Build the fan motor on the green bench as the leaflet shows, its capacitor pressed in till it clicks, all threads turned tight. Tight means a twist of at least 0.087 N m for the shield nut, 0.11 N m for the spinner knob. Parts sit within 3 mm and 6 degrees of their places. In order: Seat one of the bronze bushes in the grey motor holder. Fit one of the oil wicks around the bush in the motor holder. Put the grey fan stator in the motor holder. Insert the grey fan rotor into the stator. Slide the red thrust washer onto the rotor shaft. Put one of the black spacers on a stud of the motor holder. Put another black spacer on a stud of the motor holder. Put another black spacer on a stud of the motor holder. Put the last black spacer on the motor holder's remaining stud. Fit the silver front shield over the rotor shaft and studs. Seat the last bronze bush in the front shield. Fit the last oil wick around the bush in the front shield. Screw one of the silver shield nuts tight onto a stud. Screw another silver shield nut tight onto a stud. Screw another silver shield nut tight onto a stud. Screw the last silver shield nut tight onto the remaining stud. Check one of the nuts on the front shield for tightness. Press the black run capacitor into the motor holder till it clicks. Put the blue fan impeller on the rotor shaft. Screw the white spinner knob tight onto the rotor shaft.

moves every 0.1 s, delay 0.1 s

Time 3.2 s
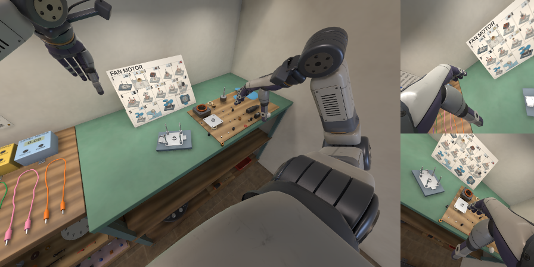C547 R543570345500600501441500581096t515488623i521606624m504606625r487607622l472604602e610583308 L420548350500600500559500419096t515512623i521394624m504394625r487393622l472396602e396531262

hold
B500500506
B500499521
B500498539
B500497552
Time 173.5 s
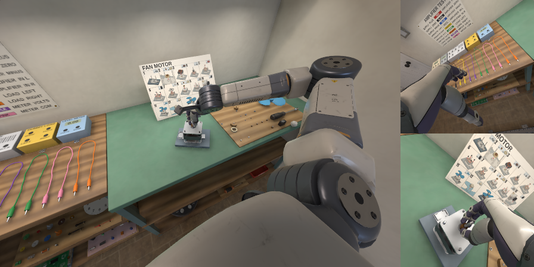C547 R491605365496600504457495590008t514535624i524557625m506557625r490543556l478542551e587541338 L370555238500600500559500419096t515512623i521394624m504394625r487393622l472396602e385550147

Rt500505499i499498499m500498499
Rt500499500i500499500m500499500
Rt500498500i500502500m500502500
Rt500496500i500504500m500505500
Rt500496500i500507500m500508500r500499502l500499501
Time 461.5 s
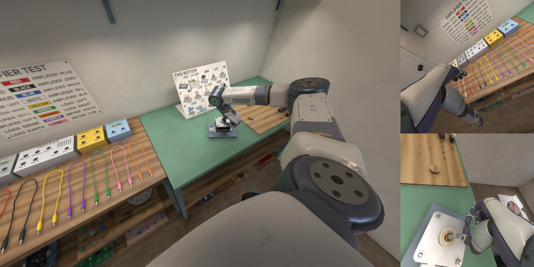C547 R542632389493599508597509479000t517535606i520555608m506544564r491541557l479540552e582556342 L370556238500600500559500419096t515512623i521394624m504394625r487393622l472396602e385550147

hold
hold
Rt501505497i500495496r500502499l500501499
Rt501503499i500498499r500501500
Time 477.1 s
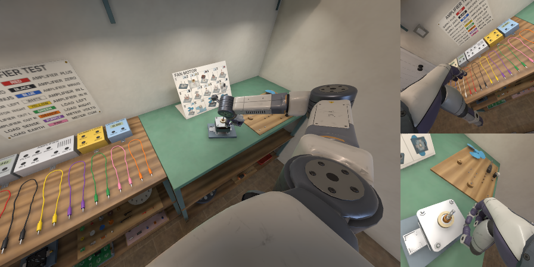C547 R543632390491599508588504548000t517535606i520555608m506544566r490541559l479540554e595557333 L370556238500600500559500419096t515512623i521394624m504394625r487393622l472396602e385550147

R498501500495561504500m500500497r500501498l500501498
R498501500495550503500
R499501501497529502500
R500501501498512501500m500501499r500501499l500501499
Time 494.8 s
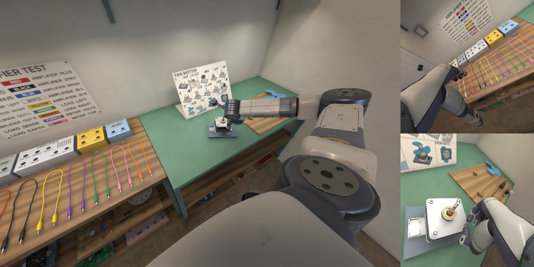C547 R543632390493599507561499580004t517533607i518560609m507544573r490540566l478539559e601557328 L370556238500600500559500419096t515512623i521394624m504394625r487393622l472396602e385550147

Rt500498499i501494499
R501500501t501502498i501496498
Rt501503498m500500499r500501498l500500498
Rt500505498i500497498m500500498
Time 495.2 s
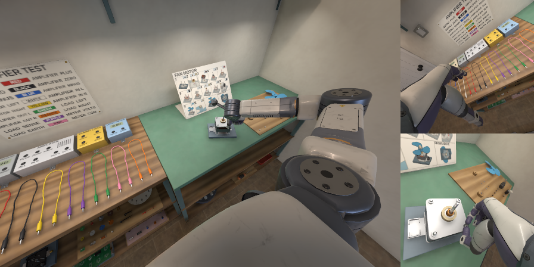C547 R543632390493599507561499579001t517533606i519554608m507544574r490540566l479539560e601557328 L370556238500600500559500419096t515512623i521394624m504394625r487393622l472396602e385550147

Rt500505498r500500497l500500498
Rt500506498i500495498m500500498r500500498
Rt501506497i501495497m500500498l500500499
hold
Rt501508496i501493496m500500498r500501498l501500498
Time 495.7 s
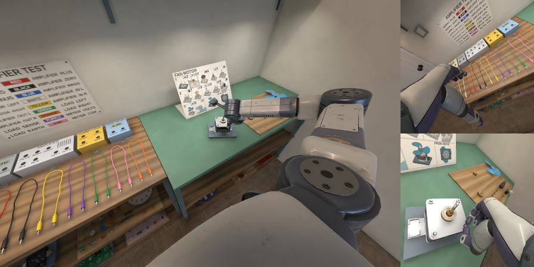C547 R543632390493599507561499579000t517534607i519554608m507544571r490540563l478540557e601557328 L370556238500600500559500419096t515512623i521394624m504394625r487393622l472396602e385550147

R500501500500502500500
R500501500500506501500
R500501500499510501500t501510495i502492495m500500499l500501499
R500501500499512501500
R500501500499512501500t502511495i502490494m500500499r500500499
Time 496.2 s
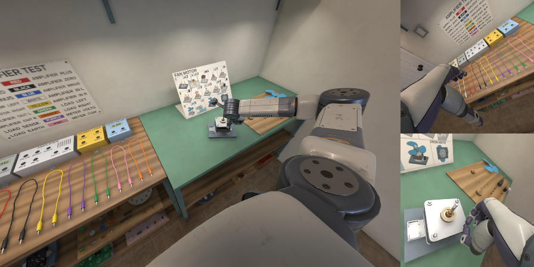C547 R543632390492599508566500575000t517534607i519554608m507544569r490541561l479540555e600557329 L370556238500600500559500419096t515512623i521394624m504394625r487393622l472396602e385550147

R500501500499512501500e491499508
R500501500499512501500t502512494i501489493m500500499r500500499l500500499
R500501500499512500500
R500501500499512501500t503513493i501488492m500500498r500501499
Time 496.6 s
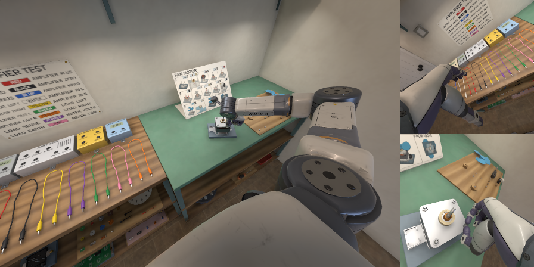C547 R543632390492599508577501564000t516534607i520555609m507544568r490541561l478540555e597557332 L370556238500600500559500419096t515512623i521394624m504394625r487393622l472396602e385550147

R500501500499512501500t503514492r500501499
R500501500499509501500i501487491r500501499l501500499
R500501500499505500500t504515491r500500499
Rt504516491i501486490m500501499r500500499
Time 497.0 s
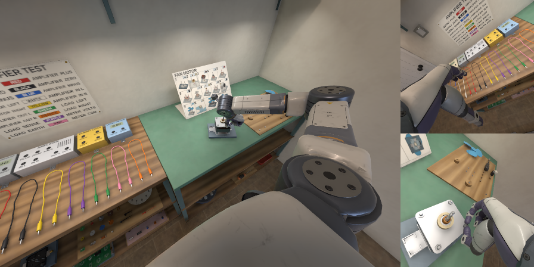C547 R543632390492599508585503552000t516534607i521555609m507544566r490542559l478540554e594558334 L370556238500600500559500419096t515512623i521394624m504394625r487393622l472396602e385550147

R500501500
Rt505517490i503485490r500501499l500501499
Rt504513492i502488492r500500499
Rt501505498i500496498l501500500
Rt500499500i500501500r500499501l500499501
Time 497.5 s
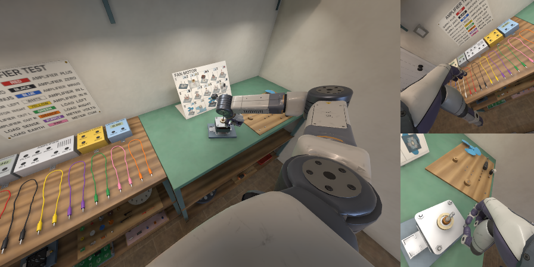C547 R543632390492599507586503551001t516534607i519555609m507545565r490542558l479541553e594558334 L370556238500600500559500419096t515512623i521394624m504394625r487393622l472396602e385550147

Rt500496500i500503500r500500501
Rt500494500i500506500
Rt501496500i500508500m500500502r500500502l501499502
Rt501500500i499505500m499499505r500499505l501498503
Rm499500506
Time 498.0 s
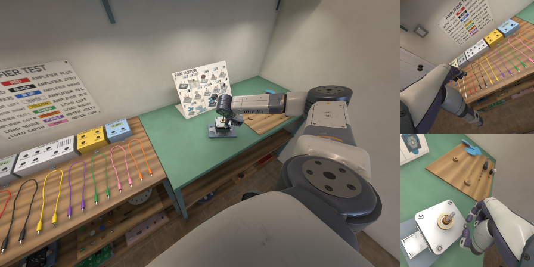C547 R543632390492599507586503551009t516529607i519561608m507545566r490542560l479540554e594558334 L370556238500600500559500419096t515512623i521394624m504394625r487393622l472396602e385550147

Rt501502500m500500505r500499505l500500502
Rm500499504r500500502l500500502
Rm500499503r500500502
R500497500m500500502l500500502
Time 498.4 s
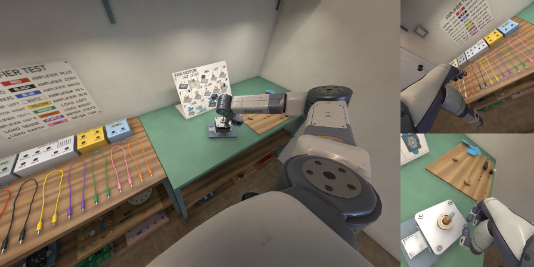C547 R543632390492599507586503551007t517531607i518563608m506543573r490540565l479539557e594558334 L370556238500600500559500419096t515512623i521394624m504394625r487393622l472396602e385550147

R500492500
R500486500i500499499
R500482500
R500484501l500500501
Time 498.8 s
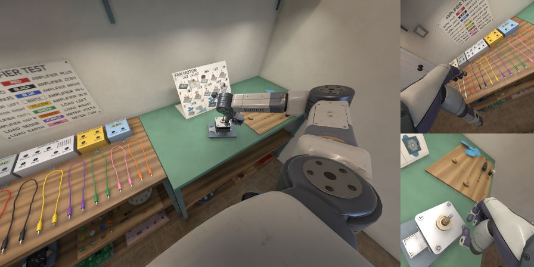C547 R543629389492599507586503551007t517531607i518562608m506544574r490541566l479539559e594558334 L370556238500600500559500419096t515512623i521394624m504394625r487393622l472396602e385550147

R500489500
R500495500
hold
hold
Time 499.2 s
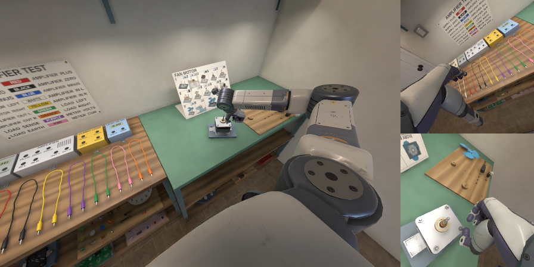C547 R543625390492599507586503551006t517532607i518562608m506544574r490541566l478539560e595557333 L370556238500600500559500419096t515512623i521394624m504394625r487393622l472396602e385550147

hold
R500496500t500502499i500499500
R500492500500498500500t501504498i501496499m500500498r500500498l501501498
R499487500500487500500t500501499i500499499m499500500r499500500l501500500
R499485500500475500500t500500501i500500501m500500501
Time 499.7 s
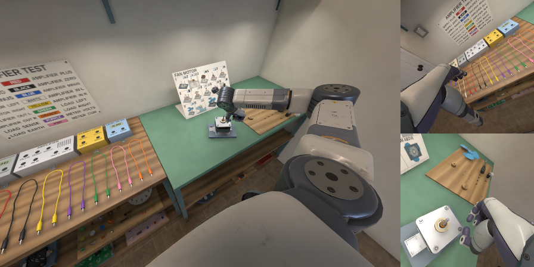C547 R543623390492599507585503553003t518534606i518560607m506544573r490541565l479539559e595556333 L370556238500600500559500419096t515512623i521394624m504394625r487393622l472396602e385550147

R498485500500463500500t500499501i500501501r500500501l500500501
R496486500500455501500i500501501
R493489501500450501500
R492491501500448501500
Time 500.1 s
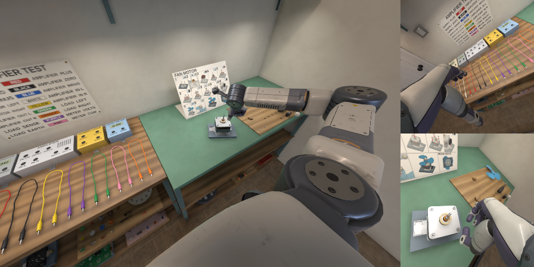C547 R541617390490599502550503587004t518533606i518561608m506544575r490541566l479539560e603554326 L370556238500600500559500419096t515512623i521394624m504394625r487393622l472396602e385550147

R491494501500448500500
R492495500500448501500
R492496501500451501500
R493497501500453501500
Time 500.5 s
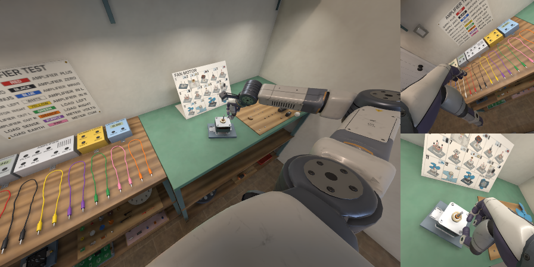C547 R538615389491599495485504599004t518533606i518561608m506544575r490541566l479539560e611552317 L370556238500600500559500419096t515512623i521394624m504394625r487393622l472396602e385550147

R492498501500454501500
R492499501500455501500
R491499500500454501500
R491499500500453501500
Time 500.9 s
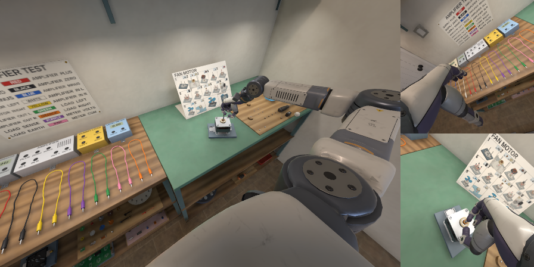C547 R536614389496599490432504573004t518533606i518561608m506544575r490541566l479539560e611552317 L370556238500600500559500419096t515512623i521394624m504394625r487393622l472396602e385550147

R491499500500451501500
R490499500500449500500e473504530
R490500499500449500500e468502532 Le501498498
R490500499500448500500e463502534
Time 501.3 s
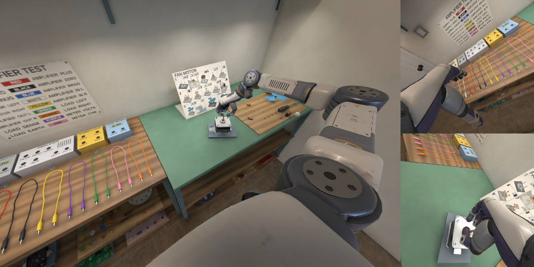C547 R533614389502599490402504519004t518533606i518561608m506544575r490541566l479539560e604555325 L370556238500600500559500419096t515512623i521394624m504394625r487393622l472396602e385551147

R491502499500448500500e460505531
R490502499501448500500e456506532
R490503499500448500500e455504527
R491504499500448500500e453503526
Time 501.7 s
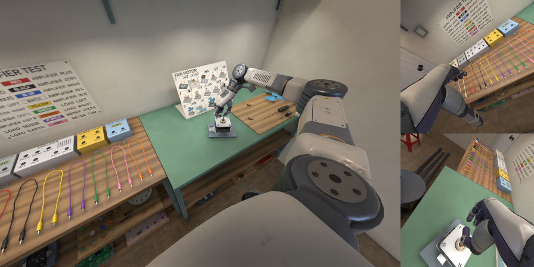C547 R529615389508599494412504454004t518533606i518561608m506544575r490541566l479539560e589555337 L370556238500600500559500419096t515512623i521394624m504394625r487393622l472396602e385550147

R492506499500449500500e455503522 Le501499499
R492509499501449499500e457503518
R493513499501449499500e460503515
R494518498501449499500e466505511
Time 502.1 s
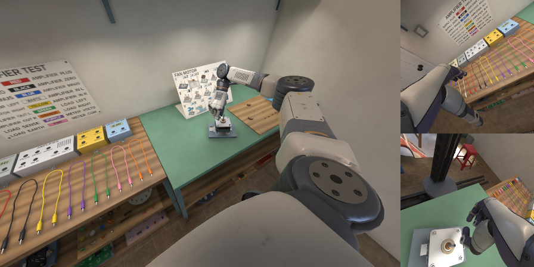C547 R526617389509600500459504409004t518533606i518561608m506544575r490541566l479539560e573557346 L370556238500600500559500419096t515512623i521394624m504394625r487393622l472396602e385550147

R496520499500451499500e473505506
R498520499500458500500e480503505
R499518500500468500500e488504502
R501516499501481500500e494503502
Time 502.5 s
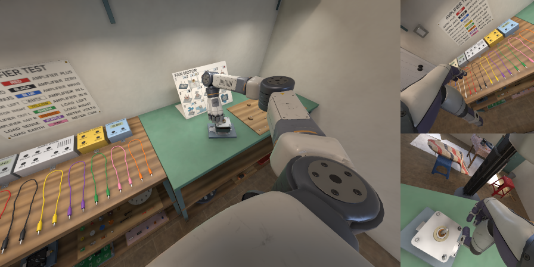C547 R525624389508600506518504402004t518533606i518561608m506544575r490541566l479539560e562558349 L370556238500600500559500419096t515512623i521394624m504394625r487393622l472396602e385550147

R500512500501490500500e498506500
R500507500e498502501
R500505500
hold
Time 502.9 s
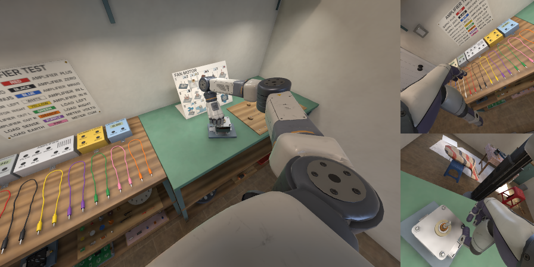C547 R524628389507599507531505405004t518533606i518561608m506544575r490541566l479539560e560560350 L370556238500600500559500419096t515512623i521394624m504394625r487393622l472396602e385550147

hold
hold
R500502500
R500504500
R500507500
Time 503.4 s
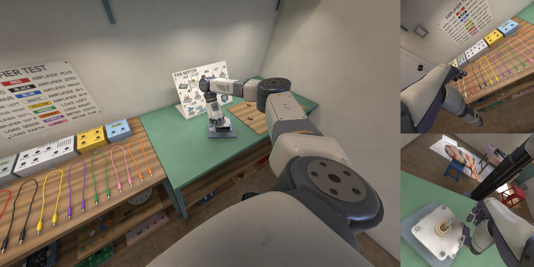C547 R525629389507599508530505405004t518533606i518561608m506544575r490541566l479539560e560560350 L370556238500600500559500419096t515512623i521394624m504394625r487393622l472396602e385550147

R500507500500499499500
R500507500
R500505500
R500503500
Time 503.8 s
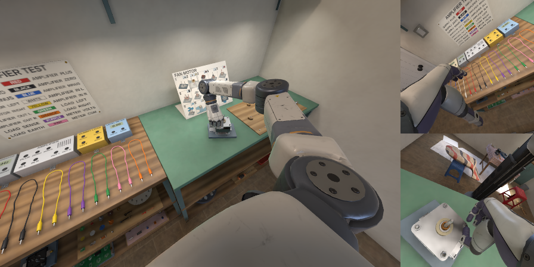C547 R525631389508599508531505405004t518533606i518561608m506544575r490541566l479539560e559561350 L370556238500600500559500419096t515512623i521394624m504394625r487393622l472396602e385550147

R500502500
hold
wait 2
Rt500505500i500495500
hold
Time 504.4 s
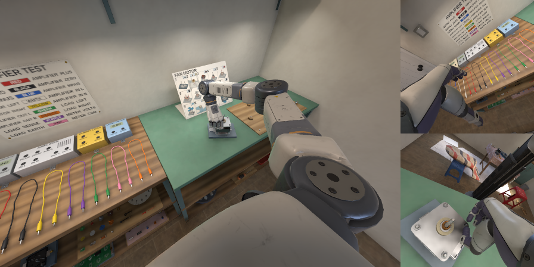C547 R525632389508599508531505405004t518533606i518561608m506544575r490541566l479539560e559561350 L370556238500600500559500419096t515512623i521394624m504394625r487393622l472396602e385550147

Rt500502500i501495500
Rt500498500i501494500
Rt500498499
Rt500502498i500497498m500500499
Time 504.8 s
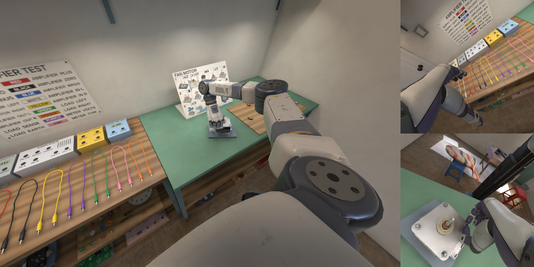C547 R525632389508599508531505405000t518535607i519556608m507544575r490541566l479539560e559561350 L370556238500600500559500419096t515512623i521394624m504394625r487393622l472396602e385550147

Rt500505497i500497497m500500498r500500499l500500499
Rt501506498i501496497m500500497r500500498l500500498
Ri501494497m500500497r500500497l500500497
Rt500506498m500500497r500500497
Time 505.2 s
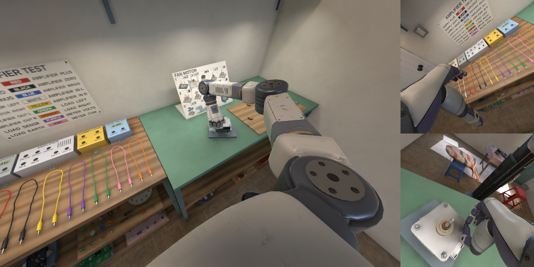C547 R525632389508599508531505405000t518535606i519555608m507544573r490541565l479539559e559561350 L370556238500600500559500419096t515512623i521394624m504394625r487393622l472396602e385550147

Rt500507497i501493496l500501498
Ri502492496m500500498r500501498
Rt501508496i502492495
hold
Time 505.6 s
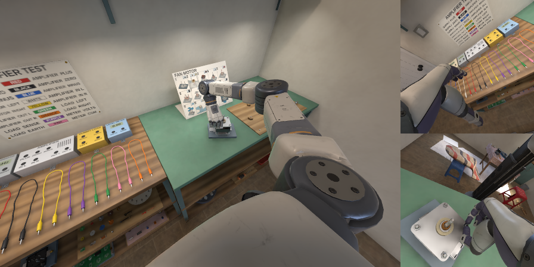C547 R525632389508599508531505405000t518535606i519555608m507544570r490541562l478540556e559561350 L370556238500600500559500419096t515512623i521394624m504394625r487393622l472396602e385550147

Rt501510495i501491494m500500499r500500499l501500499
hold
Rt501511495i501489494m500500499
R501501501500502500500
R500501501500505501500t501512494i502488493m500500499r499500499l500500499
R500501501500507501500t501513493i502488492m500500498
R500501501500507501500
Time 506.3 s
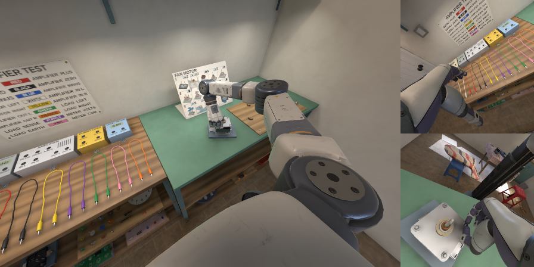C547 R525632389508599508529505404000t517535607i519555609m507544568r490541561l479540555e559561350 L370556238500600500559500419096t515512623i521394624m504394625r487393622l472396602e385550147

R500501501501507500500t502514492i503486491r500501499l500501499
R500501501501508501500
R500501501501508501500t503515491i503485490m500500499r500501498
R500501501500508501500
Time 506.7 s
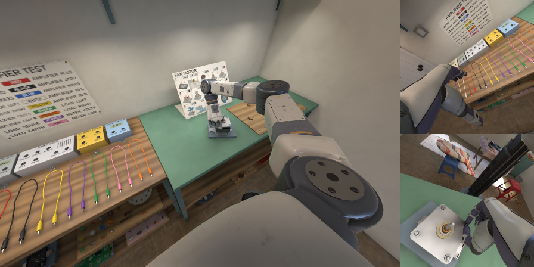C547 R525632389508599508519506402000t517535607i519555609m507544566r490542559l478541554e560562350 L370556238500600500559500419096t515512623i521394624m504394625r487393622l472396602e385550147

R500501501500507500500t503517490i503484489l501500499
R500501501500507500500
R500501501501507501500
R500501501501508501500t503518489i503483488m500501499r500501499l500500499
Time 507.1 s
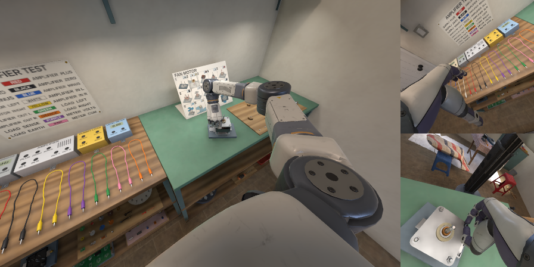C547 R525632389508599507510506401000t517535607i519555609m507544565r490542558l479541553e561562349 L370556238500600500559500419096t515512623i521394624m504394625r487393622l472396602e385550147

R500501501501508501500t504519488i504482487
R500501501500508500500
R500501501500507500500t504520487i504481486m500500499r500500499
R500501501500507500500
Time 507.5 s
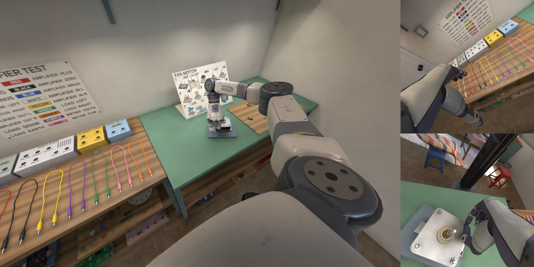C547 R524632389507599507500507400000t516535607i519555609m507545565r490543557l478541552e563562349 L370556238500600500559500419096t515512623i521394624m504394625r487393622l472396602e385550147

R500501501501505501500
hold
hold
hold
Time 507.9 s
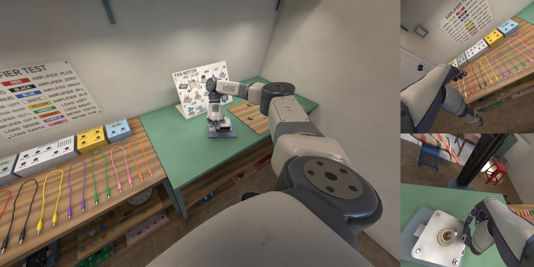C547 R524632389507599508494508401000t516535607i519555609m507545564r490543557l478541552e564563348 L370556238500600500559500419096t515512623i521394624m504394625r487393622l472396602e385550147

R500501501500503500500
R500501501500505500500
R500501501500507500500
R500501501500507501500
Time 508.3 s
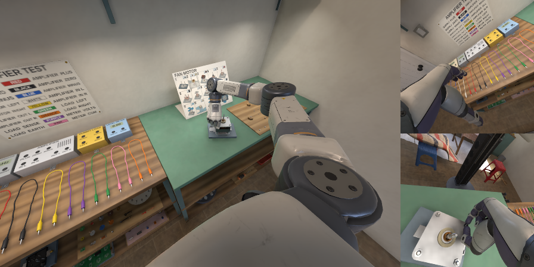C547 R524632389508599508490508401000t516535607i519555609m507545564r490543557l478541552e565563348 L370556238500600500559500419096t515512623i521394624m504394625r487393622l472396602e385550147

R500501501501508501500
R500501501501508501500
R500501501501508500500t505521486m500500499r500501499l500501499
R500501502500507500500
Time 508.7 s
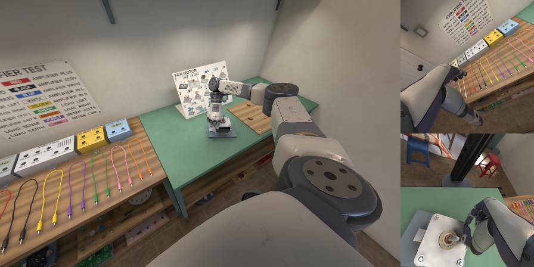C547 R524632389507599508480509402000t516535607i519555609m507545564r490543557l478541552e567563348 L370556238500600500559500419096t515512623i521394624m504394625r487393622l472396602e385550147

R499501502500507501500e503497499
R500501502501507501500
hold
R500501501
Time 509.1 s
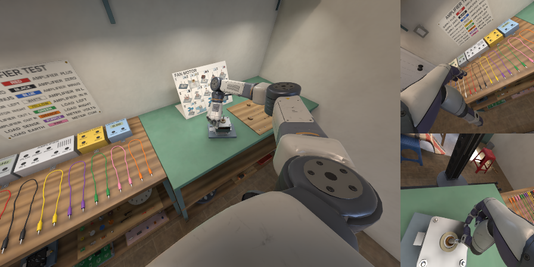C547 R524632389507599508472509405000t516535607i519555609m507545563r490543556l478542551e568562348 L370556238500600500559500419096t515512623i521394624m504394625r487393622l472396602e385550147

R500501501500501500500
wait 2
Rt503511494i502489494
Rt501500500i500499500
Rt500498500i500502500
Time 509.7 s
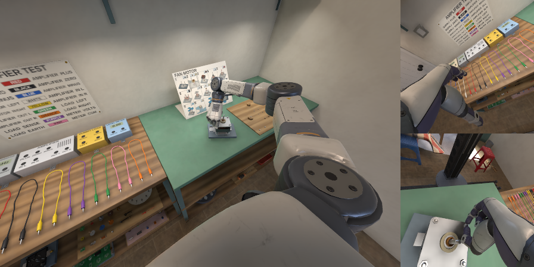C547 R524632389507599508471510405000t516535607i519555609m507545563r490543556l478542551e568562347 L370556238500600500559500419096t515512623i521394624m504394625r487393622l472396602e385550147

Rt500495500i500505500
Rt500494500i499509499m500499503r500499502l500499501
Rt501498500i499507499m500499506r500498505l501498505
R500500500i499504499r500499504l500499503
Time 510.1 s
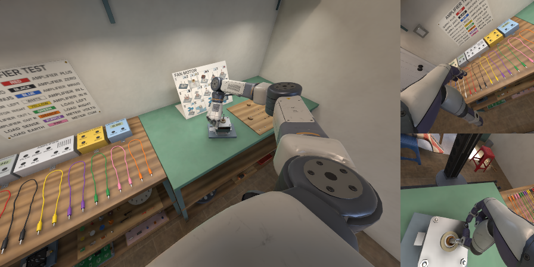C547 R524632389507599508470510405008t516530607i518561608m507544564r490543557l478542551e568562347 L370556238500600500559500419096t515512623i521394624m504394625r487393622l472396602e385550147

Ri500500499m500500506r500498506l501498506
Ri500499500m499500506r500499505
Rt500501499
R500499500l500500502
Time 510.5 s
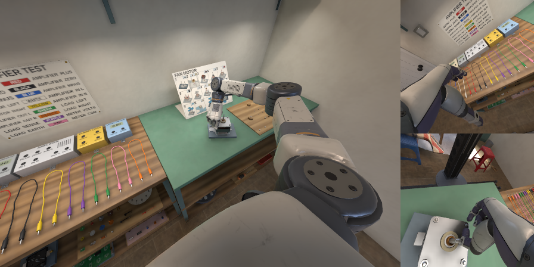C547 R524632390507599508471510405007t517531607i518563608m506543572r490541564l479539558e568562347 L370556238500600500559500419096t515512623i521394624m504394625r487393622l472396602e385550147

R500497500m500500501r500500502
R500493500
R500488500
R500485500
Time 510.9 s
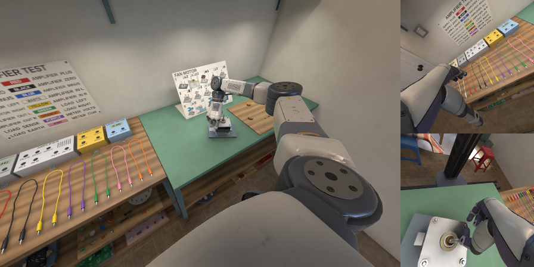C547 R524630389507599508471510405006t517532606i518563608m506543574r490541566l478539559e569562347 L370556238500600500559500419096t515512623i521394624m504394625r487393622l472396602e385550147

R500484500
R500487500
R500491500
hold
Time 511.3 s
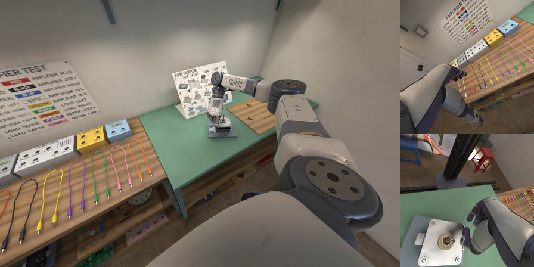C547 R524625389507599508471510405006t517532606i518563608m506543574r490541566l478539559e570560347 L370556238500600500559500419096t515512623i521394624m504394625r487393622l472396602e385550147

R500498500
hold
hold
R500495500
R500489500
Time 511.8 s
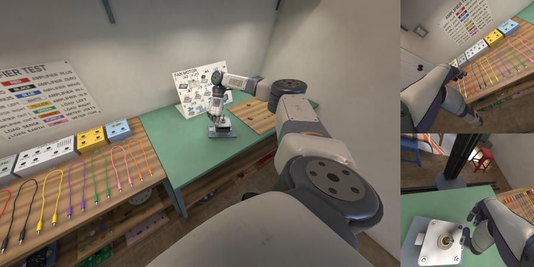C547 R524624389507599508471510405006t517532606i518563608m506543574r490541566l478539559e570559347 L370556238500600500559500419096t515512623i521394624m504394625r487393622l472396602e385550147

R500480500
R500474500
R499466500
R499459500e502483501
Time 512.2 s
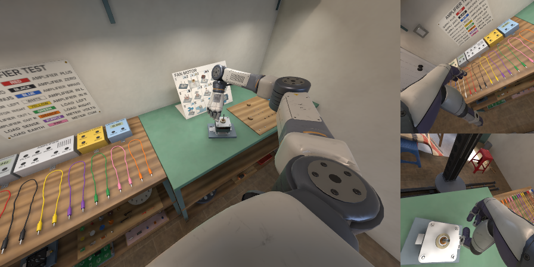C547 R524616389507599508471510405006t517532606i518563608m506543574r490541566l478539559e571557347 L370556238500600500559500419096t515512623i521394624m504394625r487393622l472396602e385550147

R499455500
R500455500
R500460500
R500467500
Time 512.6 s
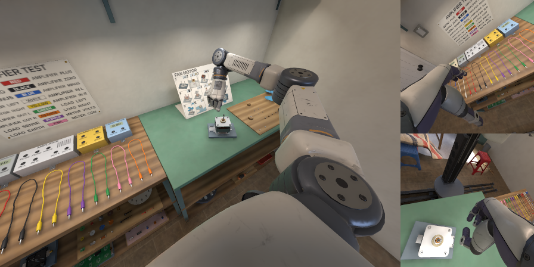C547 R524599390507599508470510405006t517532606i518563608m506543574r490541566l478539559e572551347 L370555238500600500559500419096t515512623i521394624m504394625r487393622l472396602e385550147

R500475500
R500482500
R500488500
R499493500
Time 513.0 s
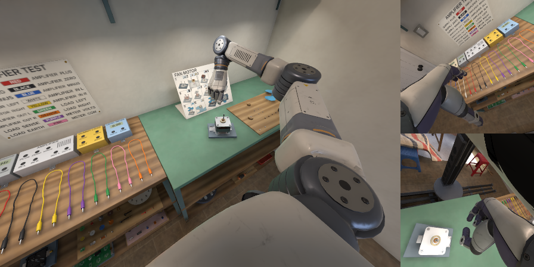C547 R524590389507599508470510405006t517532606i518563608m506543574r490541566l478539559e571548347 L370555238500600500559500419096t515512623i521394624m504394625r487393622l472396602e385550147

R500497500
R500499500
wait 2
R500502500 L500502500
R500507500e499505500 L500508500e500507500
